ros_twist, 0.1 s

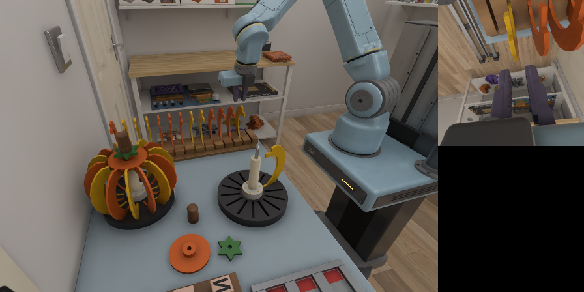R 428 -150 1016, 0 -15 -99, 100 0 0, 16. Camera 705 519 1311, -24 -79 -56, -96 28 1

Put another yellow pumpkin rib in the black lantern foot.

twist: {linear: {x: 0.000, y: -0.001, z: -0.051}, angular: {x: 0.00, y: 0.00, z: 0.00}}
gripper: {position: 0.016}
